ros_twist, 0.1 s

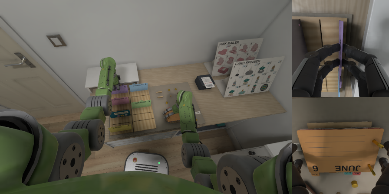R 464 -186 27, -1 -1 -100, -26 97 -1, 126, tips 18 -90 136, 18 90 136, -18 90 136, -18 -90 136. L 616 294 97, 0 -1 -100, 97 26 0, 0, tips 18 6 146, 18 -6 145, -18 -6 146, -18 7 146. Base. Camera 102 7 854, 51 5 -86, 10 -99 0

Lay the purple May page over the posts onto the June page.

right_twist: {linear: {x: 0.002, y: 0.002, z: 0.008}, angular: {x: 0.00, y: 0.00, z: 0.00}}
right_gripper: {position: 0.126}
right_thumb: {thumb_x: 0.000, thumb_y: 0.000, thumb_z: 0.000}
right_index: {index_x: 0.000, index_y: 0.000, index_z: 0.000}
right_middle: {middle_x: 0.000, middle_y: 0.000, middle_z: 0.000}
right_ring: {ring_x: 0.000, ring_y: 0.000, ring_z: 0.000}
left_twist: {linear: {x: -0.009, y: -0.006, z: 0.094}, angular: {x: 0.00, y: 0.00, z: 0.00}}
left_gripper: {position: 0.000}
left_thumb: {thumb_x: 0.000, thumb_y: 0.000, thumb_z: 0.000}
left_index: {index_x: 0.000, index_y: 0.000, index_z: 0.000}
left_middle: {middle_x: 0.000, middle_y: 0.000, middle_z: 0.000}
left_ring: {ring_x: 0.000, ring_y: 0.000, ring_z: 0.000}
cmd_vel: {linear: {x: 0.000, y: 0.000}, angular: {z: 0.00}}
